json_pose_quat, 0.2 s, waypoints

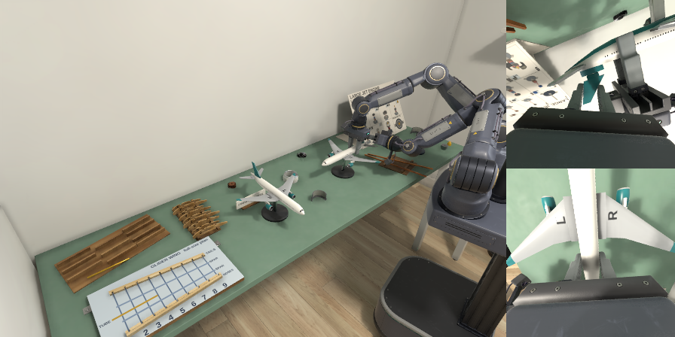R 550 22 103, 0 -1 -100, 98 -19 0, 31. L 532 -47 159, 98 -16 -11, 19 88 43, 26. Base. Camera 17 1336 848, 56 -63 -53, -75 -66 -1
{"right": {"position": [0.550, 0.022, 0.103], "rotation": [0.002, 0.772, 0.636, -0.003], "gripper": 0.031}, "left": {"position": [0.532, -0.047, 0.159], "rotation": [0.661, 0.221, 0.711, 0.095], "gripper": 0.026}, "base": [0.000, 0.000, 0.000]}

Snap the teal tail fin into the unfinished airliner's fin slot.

{"right": {"position": [0.550, 0.022, 0.102], "rotation": [0.000, 0.772, 0.636, -0.003], "gripper": 0.000}, "left": {"position": [0.531, -0.046, 0.156], "rotation": [0.657, 0.220, 0.714, 0.100], "gripper": 0.016}}
